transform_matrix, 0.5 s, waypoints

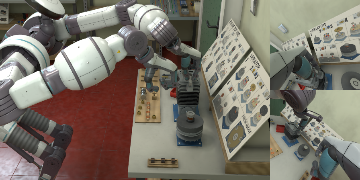R 719 -444 286, 0 0 -100, 94 34 0, 8, tips 24 38 133, 26 79 135, 8 54 93. L 848 -212 228, 6 1 -100, -86 -50 -5, 0, tips 12 -47 154, 34 -65 155, 9 -56 87. Base. Camera 686 -1513 896, -5 87 -49, 100 5 -1
right matrix: -0.341 0.940 0.003 0.719 0.940 0.341 0.002 -0.444 0.001 0.003 -1.000 0.286; gripper: 0.008; thumb: 0.024 0.038 0.133; index: 0.026 0.079 0.135; middle: 0.008 0.054 0.093
left matrix: 0.501 -0.863 0.057 0.848 -0.865 -0.502 0.006 -0.212 0.023 -0.052 -0.998 0.228; gripper: 0.000; thumb: 0.012 -0.047 0.154; index: 0.034 -0.065 0.155; middle: 0.009 -0.056 0.087
base: 0.000 0.000 0.000

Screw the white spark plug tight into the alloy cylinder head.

right matrix: -0.341 0.940 0.002 0.719 0.940 0.341 0.002 -0.444 0.001 0.002 -1.000 0.286; index: 0.026 0.078 0.136; middle: 0.009 0.054 0.093
left matrix: 0.502 -0.863 0.057 0.850 -0.865 -0.502 0.007 -0.211 0.023 -0.053 -0.998 0.227; gripper: 0.006; thumb: 0.019 -0.039 0.153; index: 0.026 -0.075 0.154
